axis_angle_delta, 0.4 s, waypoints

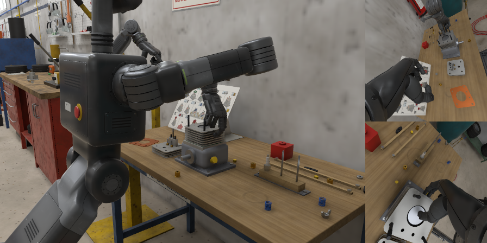R 417 -51 921, -1 39 -92, 0 -92 -39, 51, tips 15 14 124, 23 80 126, 6 80 125, -10 41 66, -21 39 60. L 410 364 1114, 0 0 -100, -50 87 0, 21, tips 17 -22 106, 17 -72 107, 6 -44 74, -10 -41 66, -22 -39 60. Base. Camera -352 -892 1233, 58 78 -24, 80 -60 -1

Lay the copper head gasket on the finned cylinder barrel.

right position: -0.1 0.0 0.2; thumb: 0.0 0.0 0.0; index: 0.0 0.0 0.0; middle: 0.0 0.0 0.0; ring: 0.0 0.0 0.0; little: 0.0 0.0 0.0
left position: 0.0 0.0 -0.4; rotation: 0.37 0.09 0.93 1.1; gripper: 2.1; thumb: -0.1 0.1 0.0; index: -0.1 -0.1 0.0; middle: 0.0 0.0 -0.1; ring: 0.0 0.0 0.0; little: 0.1 0.0 -0.1
base: 0.0 0.0 0.0
